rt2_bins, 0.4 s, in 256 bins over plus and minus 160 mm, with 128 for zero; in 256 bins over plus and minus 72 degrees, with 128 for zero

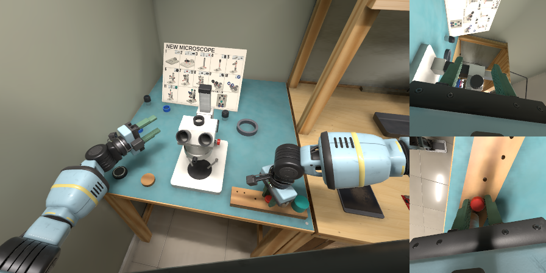R 393 -250 41, -1 0 -100, 97 24 -1, 27. L 663 126 161, 64 -77 3, -3 2 100, 56. Base. Head -6 47. Camera 135 -8 647, 68 -7 -73, -10 -99 0

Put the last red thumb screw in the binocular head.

0 128 128 133 128 128 128 219 128 128 128 128 128 128 125 128 128 128 128 128
